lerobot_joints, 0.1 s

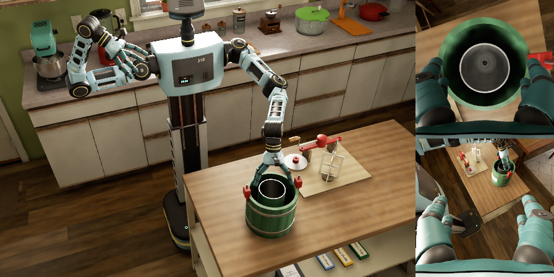R joints 24 84 47 119 -37 102 -92, 259 -265 648, 33 67 -67, 89 -46 -2, 112, tips 19 -66 131, 19 66 131, -19 66 131, -19 -66 131. L joints 70 23 -68 60 -119 72 -74, 671 149 241, 35 -10 -93, -30 -95 -1, 112, tips 18 71 128, 19 -71 128, -19 -71 128, -19 71 128. Torso joints 895. Base. Camera 1576 -402 1338, -73 23 -64, 32 95 -3
{"right_j1.pos": 23.6, "right_j2.pos": 83.5, "right_j3.pos": 46.7, "right_j4.pos": 119.4, "right_j5.pos": -37.0, "right_j6.pos": 102.0, "right_j7.pos": -92.1, "right_grip.pos": 100, "right_thumb_x.pos": 18.6, "right_thumb_y.pos": -65.8, "right_thumb_z.pos": 131.2, "right_index_x.pos": 18.6, "right_index_y.pos": 65.7, "right_index_z.pos": 131.2, "right_middle_x.pos": -18.6, "right_middle_y.pos": 65.7, "right_middle_z.pos": 131.2, "right_ring_x.pos": -18.6, "right_ring_y.pos": -65.7, "right_ring_z.pos": 131.2, "left_j1.pos": 70.2, "left_j2.pos": 22.6, "left_j3.pos": -67.7, "left_j4.pos": 59.7, "left_j5.pos": -119.3, "left_j6.pos": 71.8, "left_j7.pos": -73.9, "left_grip.pos": 100, "left_thumb_x.pos": 18.3, "left_thumb_y.pos": 71.4, "left_thumb_z.pos": 128.1, "left_index_x.pos": 18.6, "left_index_y.pos": -71.4, "left_index_z.pos": 128.1, "left_middle_x.pos": -18.6, "left_middle_y.pos": -71.5, "left_middle_z.pos": 128.0, "left_ring_x.pos": -18.6, "left_ring_y.pos": 70.8, "left_ring_z.pos": 128.5, "t1.pos": 895.2, "forward.pos": 0.0, "left.pos": 0.0, "turn_left.pos": 0.0}

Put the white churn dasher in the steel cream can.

{"right_j1.pos": 23.6, "right_j2.pos": 83.5, "right_j3.pos": 46.7, "right_j4.pos": 119.4, "right_j5.pos": -37.0, "right_j6.pos": 102.1, "right_j7.pos": -92.1, "right_grip.pos": 100, "right_thumb_x.pos": 18.6, "right_thumb_y.pos": -65.8, "right_thumb_z.pos": 131.2, "right_index_x.pos": 18.6, "right_index_y.pos": 65.7, "right_index_z.pos": 131.2, "right_middle_x.pos": -18.6, "right_middle_y.pos": 65.7, "right_middle_z.pos": 131.2, "right_ring_x.pos": -18.6, "right_ring_y.pos": -65.7, "right_ring_z.pos": 131.2, "left_j1.pos": 71.1, "left_j2.pos": 23.3, "left_j3.pos": -67.3, "left_j4.pos": 60.9, "left_j5.pos": -119.0, "left_j6.pos": 73.3, "left_j7.pos": -73.1, "left_grip.pos": 94, "left_thumb_x.pos": 18.3, "left_thumb_y.pos": 59.4, "left_thumb_z.pos": 131.1, "left_index_x.pos": 18.6, "left_index_y.pos": -59.4, "left_index_z.pos": 131.1, "left_middle_x.pos": -18.6, "left_middle_y.pos": -59.5, "left_middle_z.pos": 131.0, "left_ring_x.pos": -18.6, "left_ring_y.pos": 58.8, "left_ring_z.pos": 131.5, "t1.pos": 895.3, "forward.pos": 0.0, "left.pos": 0.0, "turn_left.pos": 0.0}
